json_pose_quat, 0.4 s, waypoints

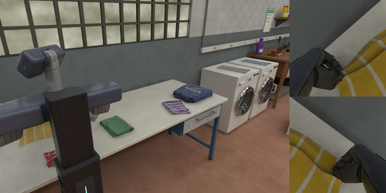R 709 -120 820, 3 0 -100, 100 -8 3, 0, tips 13 44 124, 19 52 126, 4 50 125, -13 47 122, -28 49 109. L 732 122 820, 3 0 -100, -100 8 -3, 0, tips 16 -44 122, 21 -59 125, 4 -59 124, -12 -55 121, -28 -58 109. Base. Camera -818 187 1611, 72 -57 -40, -62 -79 0
{"right": {"position": [0.709, -0.120, 0.820], "rotation": [0.009, 0.733, 0.680, 0.011], "gripper": 0.000, "thumb": [0.013, 0.044, 0.124], "index": [0.019, 0.052, 0.126], "middle": [0.004, 0.050, 0.125], "ring": [-0.013, 0.047, 0.122], "little": [-0.028, 0.049, 0.109]}, "left": {"position": [0.732, 0.122, 0.820], "rotation": [0.010, -0.679, 0.734, -0.008], "gripper": 0.000, "thumb": [0.016, -0.044, 0.122], "index": [0.021, -0.059, 0.125], "middle": [0.004, -0.059, 0.124], "ring": [-0.012, -0.055, 0.121], "little": [-0.028, -0.058, 0.109]}, "base": [0.000, 0.000, 0.000]}

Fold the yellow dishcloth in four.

{"right": {"position": [0.704, -0.120, 0.826], "thumb": [0.017, 0.064, 0.116], "index": [0.019, 0.037, 0.120], "middle": [0.005, 0.045, 0.123], "ring": [-0.013, 0.048, 0.122]}, "left": {"position": [0.728, 0.122, 0.825], "rotation": [0.009, -0.679, 0.734, -0.009], "thumb": [0.017, -0.056, 0.117], "index": [0.021, -0.049, 0.122], "middle": [0.004, -0.055, 0.123], "little": [-0.027, -0.056, 0.109]}}
